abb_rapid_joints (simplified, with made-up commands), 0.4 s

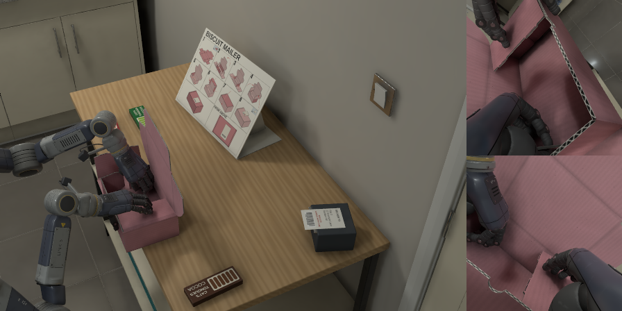R joints 9 37 -43 111 -4 -90 33, 532 -53 896, 33 2 -94, 94 7 34, 90, tips 15 -5 125, 22 98 126, 4 101 125, -13 100 121, -28 98 105. L joints 20 59 -41 70 56 -88 -55, 599 116 835, 19 18 -97, -23 96 13, 13, tips 14 -27 126, 20 -39 112, 4 -70 123, -12 -73 122, -28 -74 109. Torso joints 460. Base. Camera 299 -1198 2092, 33 68 -65, 90 -44 0
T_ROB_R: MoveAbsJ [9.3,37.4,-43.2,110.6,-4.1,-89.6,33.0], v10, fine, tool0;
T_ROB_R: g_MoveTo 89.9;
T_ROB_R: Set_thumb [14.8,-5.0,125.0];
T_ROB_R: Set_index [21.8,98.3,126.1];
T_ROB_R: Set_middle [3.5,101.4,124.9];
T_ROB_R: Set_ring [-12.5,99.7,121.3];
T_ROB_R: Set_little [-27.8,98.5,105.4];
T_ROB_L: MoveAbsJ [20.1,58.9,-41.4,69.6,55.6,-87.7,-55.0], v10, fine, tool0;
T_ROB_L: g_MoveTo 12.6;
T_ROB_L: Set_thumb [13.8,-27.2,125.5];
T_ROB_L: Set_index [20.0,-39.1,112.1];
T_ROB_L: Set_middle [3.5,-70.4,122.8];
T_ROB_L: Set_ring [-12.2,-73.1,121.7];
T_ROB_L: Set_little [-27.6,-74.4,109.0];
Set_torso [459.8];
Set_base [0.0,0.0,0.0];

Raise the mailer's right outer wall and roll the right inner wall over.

T_ROB_R: MoveAbsJ [1.3,47.4,-36.9,96.3,6.3,-100.6,35.1], v150, fine, tool0;
T_ROB_R: g_MoveTo 85.8;
T_ROB_R: Set_thumb [16.8,-2.2,125.0];
T_ROB_R: Set_index [20.8,98.9,125.1];
T_ROB_R: Set_middle [4.1,99.0,125.3];
T_ROB_R: Set_ring [-12.5,100.3,121.3];
T_ROB_R: Set_little [-28.0,99.8,104.7];
T_ROB_L: MoveAbsJ [20.1,57.8,-41.9,68.2,55.3,-87.0,-55.9], v30, fine, tool0;
T_ROB_L: g_MoveTo 0.0;
T_ROB_L: Set_thumb [17.8,-35.8,124.3];
T_ROB_L: Set_index [20.0,-35.9,109.7];
T_ROB_L: Set_middle [4.0,-72.7,124.8];
T_ROB_L: Set_ring [-12.2,-73.0,121.7];
T_ROB_L: Set_little [-28.1,-74.4,109.0];
Set_torso [458.6];
Set_base [-0.1,0.1,0.0];
